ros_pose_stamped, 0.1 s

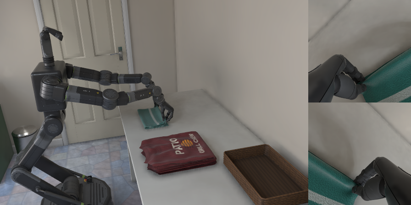R 686 -129 844, -19 0 -98, 98 0 -19, 0, tips 16 35 126, 22 49 125, 5 51 126, -12 47 122, -28 50 109. L 683 122 843, -20 0 -98, -98 -1 20, 1, tips 14 -35 125, 20 -51 126, 5 -50 126, -12 -47 122, -28 -49 109. Base. Camera 322 -1808 1667, 16 91 -38, 98 -20 -7
right_pose: {position: {x: 0.6860, y: -0.1286, z: 0.8438}, orientation: {x: -0.704, y: -0.704, z: 0.068, w: 0.068}}
right_gripper: {position: 0.0004}
right_thumb: {thumb_x: 0.0164, thumb_y: 0.0348, thumb_z: 0.1259}
right_index: {index_x: 0.0221, index_y: 0.0494, index_z: 0.1254}
right_middle: {middle_x: 0.0048, middle_y: 0.0509, middle_z: 0.1257}
right_ring: {ring_x: -0.0124, ring_y: 0.0470, ring_z: 0.1218}
right_little: {little_x: -0.0279, little_y: 0.0497, little_z: 0.1089}
left_pose: {position: {x: 0.6828, y: 0.1225, z: 0.8432}, orientation: {x: 0.706, y: -0.702, z: -0.069, w: 0.072}}
left_gripper: {position: 0.0006}
left_thumb: {thumb_x: 0.0142, thumb_y: -0.0347, thumb_z: 0.1251}
left_index: {index_x: 0.0201, index_y: -0.0506, index_z: 0.1257}
left_middle: {middle_x: 0.0050, middle_y: -0.0500, middle_z: 0.1255}
left_ring: {ring_x: -0.0124, ring_y: -0.0470, ring_z: 0.1216}
left_little: {little_x: -0.0280, little_y: -0.0488, little_z: 0.1093}
base: {forward: 0.0000, left: 0.0000, turn_left: 0.000}

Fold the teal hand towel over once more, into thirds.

right_pose: {position: {x: 0.6884, y: -0.1287, z: 0.8411}, orientation: {x: -0.706, y: -0.705, z: 0.053, w: 0.047}}
right_gripper: {position: 0.0039}
right_thumb: {thumb_x: 0.0154, thumb_y: 0.0308, thumb_z: 0.1239}
right_index: {index_x: 0.0221, index_y: 0.0644, index_z: 0.1264}
right_middle: {middle_x: 0.0038, middle_y: 0.0639, middle_z: 0.1257}
right_ring: {ring_x: -0.0134, ring_y: 0.0640, ring_z: 0.1228}
right_little: {little_x: -0.0289, little_y: 0.0667, little_z: 0.1099}
left_pose: {position: {x: 0.6854, y: 0.1235, z: 0.8416}, orientation: {x: 0.704, y: -0.706, z: -0.053, w: 0.049}}
left_gripper: {position: 0.0049}
left_thumb: {thumb_x: 0.0152, thumb_y: -0.0307, thumb_z: 0.1241}
left_index: {index_x: 0.0211, index_y: -0.0636, index_z: 0.1267}
left_middle: {middle_x: 0.0040, middle_y: -0.0660, middle_z: 0.1255}
left_ring: {ring_x: -0.0133, ring_y: -0.0650, ring_z: 0.1236}
left_little: {little_x: -0.0290, little_y: -0.0708, little_z: 0.1103}
